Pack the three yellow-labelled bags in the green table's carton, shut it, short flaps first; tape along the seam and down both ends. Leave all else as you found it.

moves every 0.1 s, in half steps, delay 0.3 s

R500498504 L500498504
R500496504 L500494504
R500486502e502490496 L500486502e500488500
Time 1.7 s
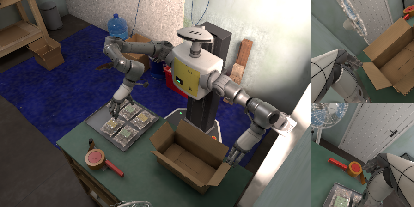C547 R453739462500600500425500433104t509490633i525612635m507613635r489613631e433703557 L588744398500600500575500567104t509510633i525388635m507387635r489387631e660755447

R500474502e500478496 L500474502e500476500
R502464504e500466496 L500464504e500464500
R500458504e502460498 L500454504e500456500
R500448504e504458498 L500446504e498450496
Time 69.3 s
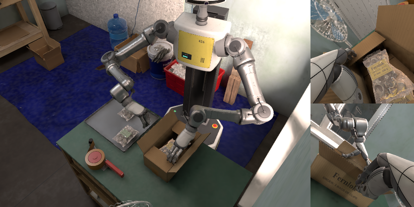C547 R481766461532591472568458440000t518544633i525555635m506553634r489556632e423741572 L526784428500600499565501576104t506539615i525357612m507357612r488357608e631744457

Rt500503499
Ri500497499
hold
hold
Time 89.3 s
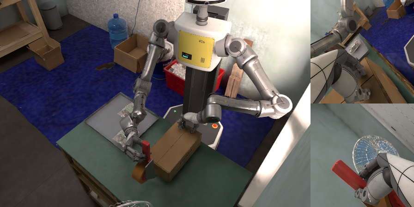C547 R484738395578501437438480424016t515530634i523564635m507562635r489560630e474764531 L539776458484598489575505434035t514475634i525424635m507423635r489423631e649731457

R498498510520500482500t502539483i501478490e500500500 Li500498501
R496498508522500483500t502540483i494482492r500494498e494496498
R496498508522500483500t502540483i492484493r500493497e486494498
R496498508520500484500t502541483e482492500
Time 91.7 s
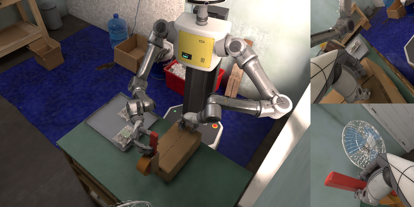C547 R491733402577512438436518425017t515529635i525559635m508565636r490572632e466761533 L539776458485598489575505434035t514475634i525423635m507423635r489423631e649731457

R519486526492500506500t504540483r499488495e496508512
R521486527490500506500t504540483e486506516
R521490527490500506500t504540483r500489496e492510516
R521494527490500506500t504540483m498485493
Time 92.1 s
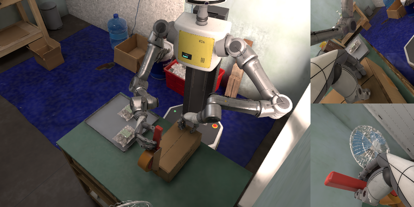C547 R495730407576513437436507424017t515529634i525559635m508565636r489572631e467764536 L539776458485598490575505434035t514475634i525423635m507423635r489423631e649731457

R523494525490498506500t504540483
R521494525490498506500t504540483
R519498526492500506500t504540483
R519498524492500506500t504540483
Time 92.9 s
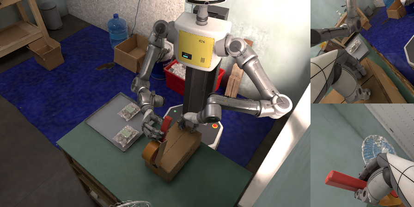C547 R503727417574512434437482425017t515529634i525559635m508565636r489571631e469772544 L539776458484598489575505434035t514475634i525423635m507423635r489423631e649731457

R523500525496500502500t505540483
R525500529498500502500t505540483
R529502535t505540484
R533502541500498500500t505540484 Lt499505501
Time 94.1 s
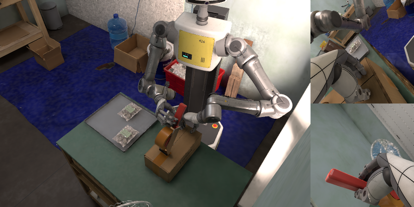C547 R519727435573512433438472427017t515530634i525560635m507565635r489570630e479783554 L539776458484598489575505434036t514475634i525422635m507423635r489423631e649731457

Rt505539483 L506508492508494504500t500497500i500505500m500505500r500505500
Rt505539483 L510506482514486508500m500505500
Rt505539483 L513504474518480512500t500497500i500505500m500505500r500505500
R500500504t505539483 L515500468520476516500t500499501i500505500m500505500r500505500
R508502514500498496500t505539483 L517498466522474517500i500505500m500505500r500505500
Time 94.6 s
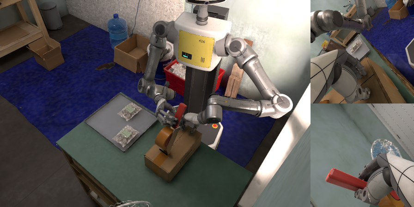C547 R519727435574512433438471427017t515530634i525560635m506565635r489570630e478782554 L539775457483598492577508437030t515472634i525425635m507426635r489425631e650731458

R517504524498498494500t505539483 L517498468522474517500t500501501i500505500m500505500r500505500e535506523
R521502529496498494500t505540483 L517502474518472518500t500500501i500505500m500505500r500505500
R521504531496496494500t505540483 L517508478514472520500t500499501i500505500m500505500r500505500
R521504531496496496500t505540483 L518514480512472520500t500499501i500505500m500506500r500505500
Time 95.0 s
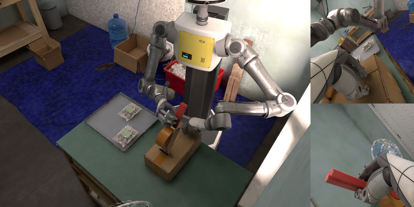C547 R521727437574511434439471426017t515530634i525560635m506565635r489570630e479783555 L542775450473596504585526454018t516466633i525431635m507432635r489432631e657733462

R523506531496498498500t505540483 L518516480512474518500t500500501i500506500m500506500r500505500
R529510537496500500500t505540483 L514514484510480514500t499502502i500506500m500506500r500505500
R535512545494500504500t505540483 L510514488506486510500t499504503i500506500m500505500r500505500
R539514549494498504500t505540483m500484493 L504510492502492506500t499505503i500505500r500505500
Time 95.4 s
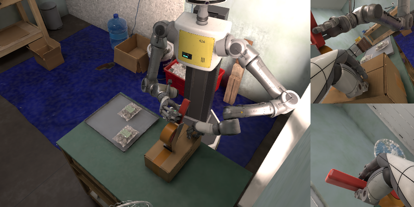C547 R525728443576507435440469427017t515530634i525560635m506565635r489570630e483787560 L545776446459591508587542475003t517457632i525437636m507439636r489438631e665736468

R539514551494498504500t505540483e531520543 L502508496500496502500t499505503
R539514551494500504500t505540483e533520545 L500508498t499504503m500502499
R539514549494500504500t505540483e535518545 Lt499503502
R539514549492498504500t505540483e535516547 Lt499501500i498509497m500504498
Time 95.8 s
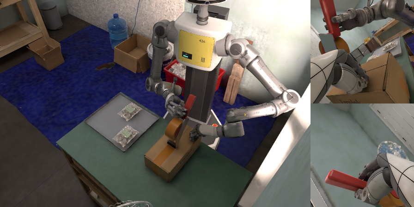C547 R533730453575506435441462429017t515530634i525560635m507565635r489570630e491791568 L546776444452587508586549485000t518451632i526441637m507444636r489444631e668738473

R539516551492498504500t505540483e537514551 Lt501487493i496517493m499508496
R541524555488498508500t505539483i497488495e542514563 Lt503474485i494524488m499512493
R545534559482500512500t505540483e546512575 Lt506472483i494524488m499512493
R548542561480500514500t505540483e552508583 Lt503471483
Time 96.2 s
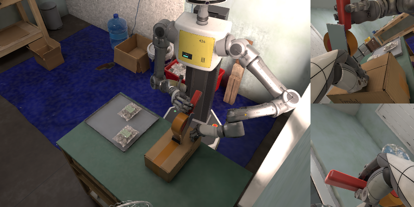C547 R542733463575506434444454432017t515530634i525560635m508565636r489571630e498795578 L546776444452587508586549485000t519450632i526441637m507444636r489445631e669739473

R550544563480498514500t505540483 Lt503472484i494524488m498510495
R550544563480498514500t505540483 Lt503473484
R552544563480498514500t505540483 Lt503473484
R550546561480498514500t505540483 Lt503474484
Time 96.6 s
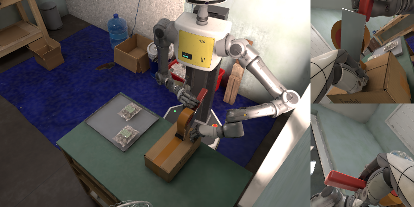C547 R552740475574505433450438440017t515530634i524560635m508566636r489572631e508798594 L546777444452587508586549485000t519448631i525442636m508447634r489445631e668739473

R545542559480498514500t505540483 Lt503474485m501506497
R539536551484498512500t505540483 Lt503474485
R531528539490498508500t505540483m498483492 Lt504481490i495521491m501504499
R517514522496498502500t505540483 Lt502489494i496516494m501501500
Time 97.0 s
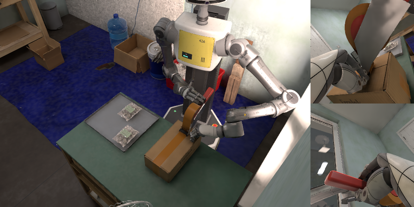C547 R563750488573504432460422452017t515530634i524560635m508565636r489572631e521796611 L546777444451587508586549485000t519447631i526442636m504450632r489445631e668739473

Rt505540483 Lt501498498i498511497m501499501
R500500502t505540483r499490496 Lt499506501i500506499m500497502
Rt505540483 Lt499508501i500504499m500496502
R500502504502500498500t505540483
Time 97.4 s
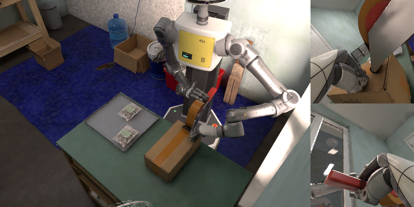C547 R568754495574503432466416459017t515530634i524560635m507565636r489571631e527794620 L546777444451587507586549485000t519448631i525441637m506450633r489445631e668739473

R508516514494500502500t505540483i499489496 L502508502t502492496i497510496m500499500
R517530526488500506500t505540483 L502510502t504479489i495518491m500503498
R523538533484500508500t505540483 Lt506472485i494522489m500506497
R523540533482500508500t505540483 Lt506472485i495522488
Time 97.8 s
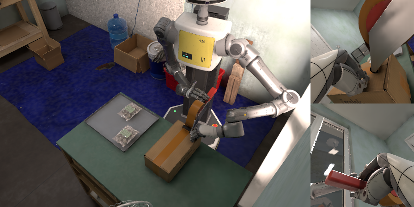C547 R569755495574503432467415460017t515530634i524560635m507565636r489571630e526794620 L546777444452587508586549485000t519451630i527443637m506450632r489445631e668739473

R519542528482500508500t505539483 L502508502
R512540520482500510500t505540483e506500500
R508540514484498512500t505540483e500502494
R508540512486498512500t505540483e494504490 Lt503474486i494525488
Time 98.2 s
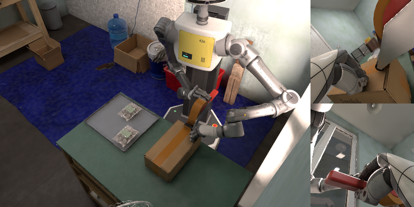C547 R573763502573500432474407473017t515530634i525560635m507565636r489571630e530792624 L546777443451587507586549485000t519447630i525442636m507450632r489445631e668739473

R508540512486500512500t505539483r500491497e490506488 Lt503474486
R508540510484500512500t505539483e488506486 Lt505478488i495522490m498505499
R504540506484498510500t505539483e486506480 Lt503486492i495517493m498502500
R500542502486498510500t505539483m498483491 Lt501495496i497512495m499500501
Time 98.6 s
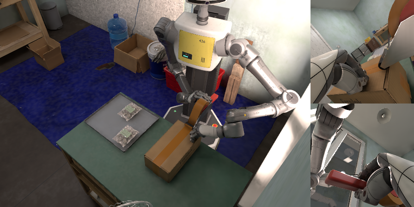C547 R576772505573498432485402486017t515530634i525560635m507565636r489571630e530792623 L546777443451587507586549485000t519447630i527442636m507450632r489445631e668739473

R496542498486500512500t505539483 Lt500503500i498508498m500497502
R496542496486500512500t505539483 Lt498509502i497502500m500496503
R496542496486500512500t505540483 Lm500496503
R496542498486500512500t505540483 Lt499506501
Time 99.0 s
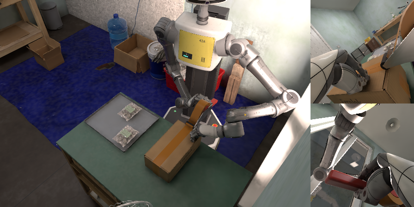C547 R577782506574497433495400500017t515530634i525560635m506566636r489571630e526794619 L546777444451587507586549485000t519448630i528443636m506450632r489445631e668739473

R496542496486500510500t505540483 Lt502493497i497510496m500499501
R494540494486500510500t505540483m500482491 Lt504479490i495518492m500503499
R492538492488500512500t505540483 Lt506472485i494522489m500506498
R492536490488498512500t505540483
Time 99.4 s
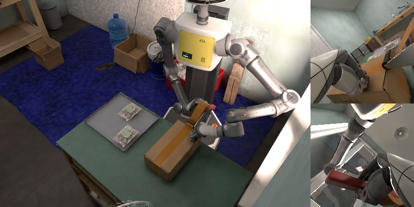C547 R576791506574496433507401513017t515530634i525560635m505566636r489571630e522796614 L546777444452587508586549485000t519451630i526443637m506450632r489445631e668739473

R492536490488498510500t505540483 Lt505475486
R492536492488500510500t505540483 Li494523488
R494534492490500510500t505540483 Li494524488
R494532492490500508500t505540483 Li494525488
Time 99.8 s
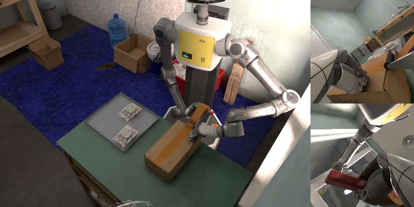C547 R575801504575495434517405526017t515530634i525560635m506565635r489571630e516797605 L546777444451587507586549485000t519447629i526442637m506451632r489445631e668739473

R494530494492500506500t505540483 Lt504480489i495523490m500504498
R496528496496500504500t505540483 Lt503488493i496518493m500502499
R496528496t505540483 Lt501496497i497513495m500500501
R496528496500500500500t505540483 Lt499504500i498508498m500498502
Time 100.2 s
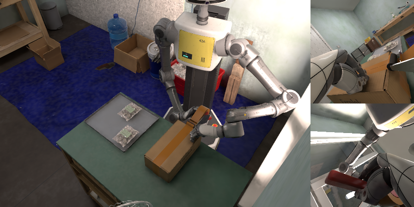C547 R574807502575495434524409534017t515530634i525560635m506565635r489571630e514798600 L546777444451587507586549485000t520445629i526441637m506451632r489445631e668739473

R498528498t505540483 Lt498510502i497502500m500496503
R498530498t505540483 Li499502500
R498532496t505540483e493500474 Lt499507502
R498528498t505540483e491500476 Lt500499500i498505498m500498502
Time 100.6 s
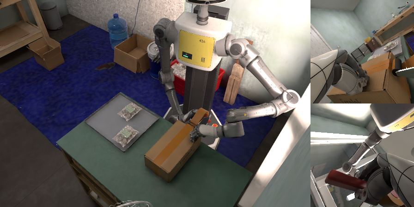C547 R573814502575495434526411537017t515530634i525560635m506565635r489571630e513798595 L546777444451587507586549485000t519449629i527442637m506450632r489445631e668739473

R498516498t505540483 Lt503485494i496514494m500502500
Rt505540483 Lt506473486i494521489m500506497
Rt505540483 Lt506473486i494521489
Rt505540483
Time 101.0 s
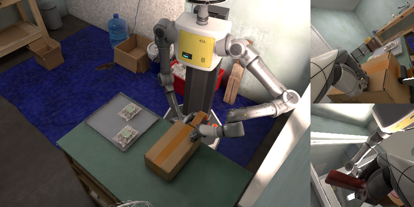C547 R573821502575495434526411537017t515530634i525560635m506565635r489570630e512797590 L546777444451587508586549485000t519451630i526444636m506450632r489445631e668739473

R498492500t505540483 Lt505475487i494523489
R506470510504500498500t505540483 Li495524488
R516446520t505540483
R525424531504502498500t505540483i497488495 Lt504479488i494522490m498505498
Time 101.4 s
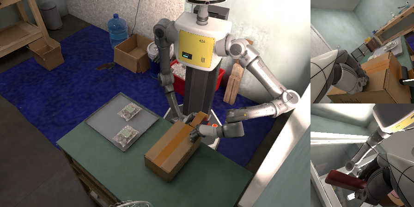C547 R574822502575495434526411537017t515530634i525560635m506565635r489570630e512797590 L546777443451587507586549485000t519447629i525442636m507450632r489445631e668739473

R529412537506502496500t505540483r500495499 Lt503487493i496518493m498503500
R519410528514502490500t505539483i498485494 Lt501495496i498513495m499500501
R508412512522502481500t504538483i498480492r500502502 Lt499504500i499508498m501497503
R502416504525500477500t504538483i498479491m500486493r500501502 Lt498510502i499504499m501495503
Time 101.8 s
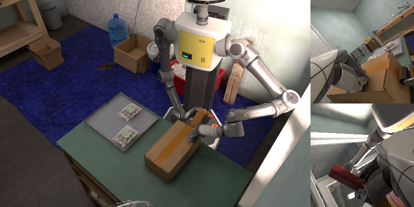C547 R578810507574497433527410533016t515531634i524563636m506563635r489565628e513798601 L546777444451587508586549485000t520446630i526441637m506451632r489445631e668739473

R500420502525500475500t504538483 Li499502500
R498422502525502475500t504538483r500499500
R496422502525502477500t504538483i497480492r500498500e533488539 Lt500499500i498506498m500498502
R494422498525500477500t504538483 Lt503486494i496515494m500502500
